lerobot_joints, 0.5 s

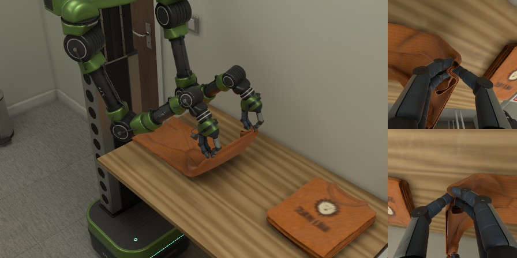R joints -28 16 115 -16 -85 -164, 555 -11 985, 13 1 -99, -99 -11 -13, 0, tips 0 -7 146, 12 6 147, -12 6 147. L joints -2 9 124 -12 -87 -168, 552 237 986, 13 4 -99, 96 26 13, 0, tips 0 7 146, 12 -6 147, -12 -6 147. Torso joints 615. Base. Camera 1552 -1032 2109, -60 56 -58, 68 73 0
{"right_j1.pos": -28.0, "right_j2.pos": 15.6, "right_j3.pos": 114.6, "right_j4.pos": -15.9, "right_j5.pos": -84.9, "right_j6.pos": -163.6, "right_grip.pos": 0, "right_thumb_x.pos": 0.0, "right_thumb_y.pos": -7.2, "right_thumb_z.pos": 145.5, "right_index_x.pos": 11.5, "right_index_y.pos": 5.9, "right_index_z.pos": 147.4, "right_middle_x.pos": -11.5, "right_middle_y.pos": 6.4, "right_middle_z.pos": 147.1, "left_j1.pos": -1.6, "left_j2.pos": 9.2, "left_j3.pos": 123.7, "left_j4.pos": -12.3, "left_j5.pos": -86.6, "left_j6.pos": -167.9, "left_grip.pos": 0, "left_thumb_x.pos": 0.0, "left_thumb_y.pos": 6.8, "left_thumb_z.pos": 145.8, "left_index_x.pos": 11.5, "left_index_y.pos": -6.0, "left_index_z.pos": 146.8, "left_middle_x.pos": -11.5, "left_middle_y.pos": -5.9, "left_middle_z.pos": 146.8, "t1.pos": 615.3, "forward.pos": 0.0, "left.pos": 0.0, "turn_left.pos": 0.0}

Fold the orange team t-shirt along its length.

{"right_j1.pos": -25.4, "right_j2.pos": 18.4, "right_j3.pos": 103.7, "right_j4.pos": -13.4, "right_j5.pos": -80.4, "right_j6.pos": -163.5, "right_grip.pos": 0, "right_thumb_x.pos": 0.0, "right_thumb_y.pos": 22.5, "right_thumb_z.pos": 127.0, "right_index_x.pos": 11.5, "right_index_y.pos": -18.2, "right_index_z.pos": 134.3, "right_middle_x.pos": -11.5, "right_middle_y.pos": -17.5, "right_middle_z.pos": 133.9, "left_j1.pos": -1.0, "left_j2.pos": 12.3, "left_j3.pos": 112.4, "left_j4.pos": -11.0, "left_j5.pos": -82.3, "left_j6.pos": -166.8, "left_grip.pos": 0, "left_thumb_x.pos": 0.0, "left_thumb_y.pos": -22.6, "left_thumb_z.pos": 127.4, "left_index_x.pos": 11.5, "left_index_y.pos": 16.9, "left_index_z.pos": 134.3, "left_middle_x.pos": -11.5, "left_middle_y.pos": 16.8, "left_middle_z.pos": 134.7, "t1.pos": 615.3, "forward.pos": 0.3, "left.pos": 0.1, "turn_left.pos": 0.0}
